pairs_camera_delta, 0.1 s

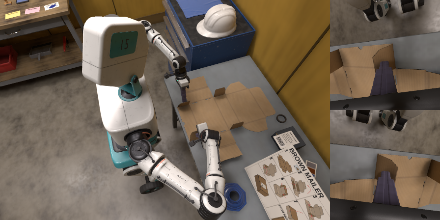R 192 145 1148, -7 10 99, -27 -96 7, 0. L 123 -61 1265, 17 79 59, -23 -55 80, 0. Base. Camera 1928, -6 -49 -87

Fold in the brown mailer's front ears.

R: position x=-6 y=-13 z=+21 rotation rx=+0.2 ry=+0.0 rz=+0.0 | L: position x=+7 y=+25 z=-1 rotation rx=-0.2 ry=+0.0 rz=+0.0 grip=+1 | base forward=+0 left=+0 turn_left=+0.0
